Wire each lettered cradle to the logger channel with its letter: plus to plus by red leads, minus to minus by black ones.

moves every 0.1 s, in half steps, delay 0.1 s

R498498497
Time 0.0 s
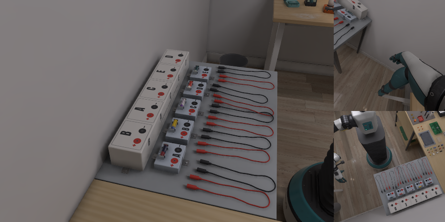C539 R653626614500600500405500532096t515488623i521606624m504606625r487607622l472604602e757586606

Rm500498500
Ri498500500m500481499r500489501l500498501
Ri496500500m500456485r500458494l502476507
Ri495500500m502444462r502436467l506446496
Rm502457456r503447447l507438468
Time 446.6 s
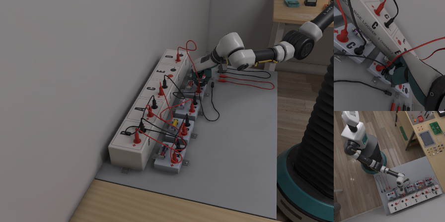C539 R531675513504598518403500522000t515536624i516558626m506544570r490540562l479539555e627640528

Rm500500497r500500497l500500498
hold
Rm500500497r500501497l500500498
hold
Rm500500497l500501499
hold
Rm500501498r499501499l500501499
hold
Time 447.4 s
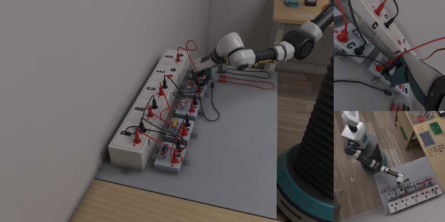C539 R531675513504598518403500522001t515536624i516558626m506545563r490541557l479540552e627640528

hold
R503490500494502502500t503516494m500500499r500501499l500501499
R504484502487502502500
R503480508473502507500
R505480514458504510500
R507482520448506513500
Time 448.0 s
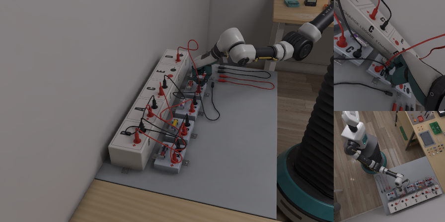C539 R531672514500600500403500525001t516536624i516558626m506545563r490542556l478541551e629645534

R506484523442506515500
R508490524440506516500
R509494523439506514500
R510496520443506514500
R507498517452504512500
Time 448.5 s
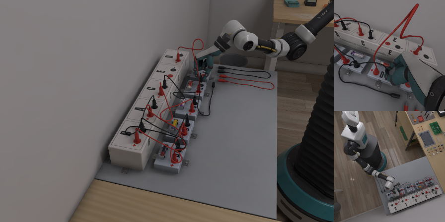C539 R532670518484584448405501530001t516536624i516558626m506545563r490542556l478541551e635656558

R507498513464504508500
R506496508477502506500
hold
R503498500
R502498499500500500500
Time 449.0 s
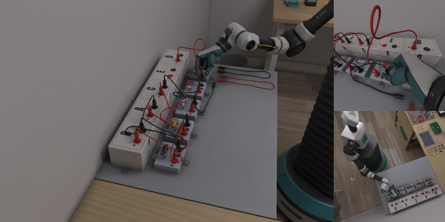C539 R532670519481575437405502531001t516536624i516558626m506545563r490542556l478541551e639659568

hold
R503496500
R503500500
R503508500501500504500
R503514500499500506500
R503512500
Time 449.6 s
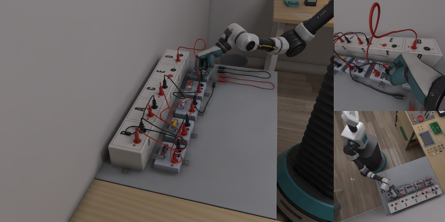C539 R532671519480575437405501531001t516536624i516558626m506545563r490542556l478541551e640659568

R503506500
R503502500
R502500499
R502498499
hold
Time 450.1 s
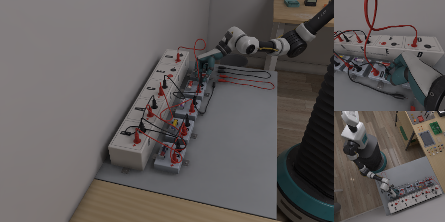C539 R532673519479574436405500531001t516536624i516558626m506545563r490542556l478541551e640660568

hold
Rt500516495r500501500
R503498500501498502500t501519493i504479491
R503500500501484504500t501522491i505476489
R501502502502470506500
R500504503501462504500t502523491i505476489
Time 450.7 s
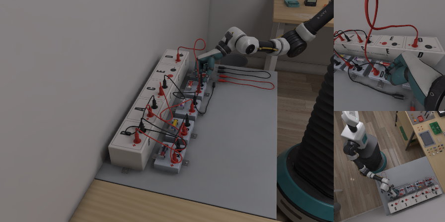C539 R532674519484574435402497521000t516536624i516557626m506545563r490543556l478541551e639659571

R498504501501462502500i505475489
R497502500500462500500
R497502500500466500500
R500502500500492500500
R507502500502520499500
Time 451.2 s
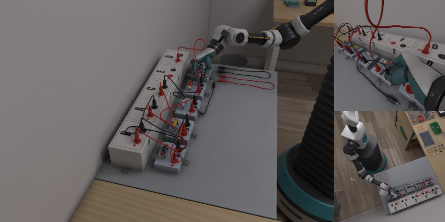C539 R532674520501574433400496494000t517536624i516557626m506545563r490543556l478541551e633653575

R510502497502534499500
R510500497500538500500
R508500497500540500500t500523491
R508500497500538500500
R508500497500526500500
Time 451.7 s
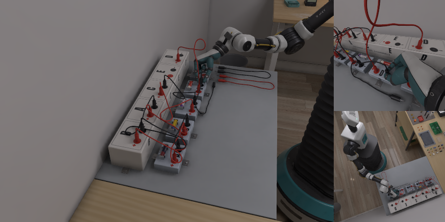C539 R532675520482574435403497524000t517536624i516557626m506545563r490543556l478541551e641660569

hold
hold
hold
R500502500503484498500t501524490i505473487
R497502500506470495500t501525490
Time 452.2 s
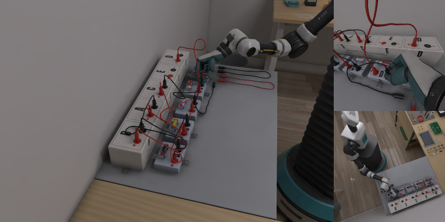C539 R533675519478574437405497530000t516536624i516557626m506545563r490543556l478541551e641660569

R496502501506462495500
R497502500502460496500
R497504500500460497500
R498502501500466500500
R503502500500492500500
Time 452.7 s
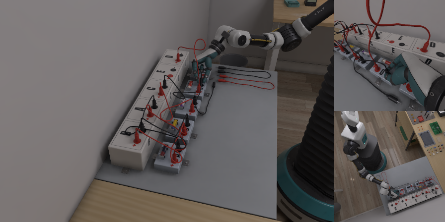C539 R532675520502576435400498494000t516536624i517557626m506545563r490543556l478541551e632653574

R506502498500520500500
R509502499502536499500
R509502499502540499500
R508504497500540500500
R508502497500538500500
